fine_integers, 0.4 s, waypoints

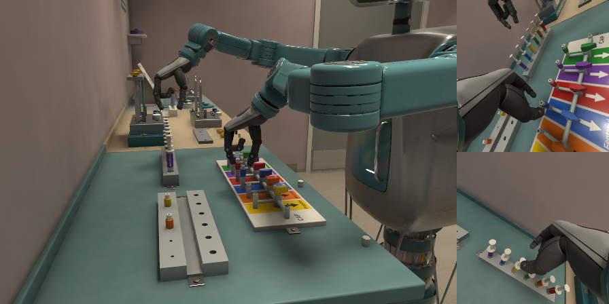R 632 -195 194, -2 24 -97, 100 10 0, 21, tips 15 22 124, 15 72 125, 6 44 74. L 458 6 88, 0 0 -100, -87 49 0, 16, tips 15 -25 124, 15 -69 125, 7 -43 69. Base. Camera 573 833 335, -10 -96 -26, -99 10 0
63215,-19529,19443,-19842,-21853,-2434,2105,1536,2191,12447,1528,7224,12537,597,4366,7449,45812,559,8796,-15798,27152,-24,1635,1490,-2486,12435,1517,-6912,12514,679,-4332,6916,0,0,0

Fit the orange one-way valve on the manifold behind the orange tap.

63221,-19490,19392,-19843,-21852,-2426,2143,1550,2154,12453,1503,7247,12538,587,4367,7460,55724,13333,9128,-15807,27169,-15,1590,1518,-2529,12444,1501,-6843,12504,634,-4325,7405,0,-22,-1
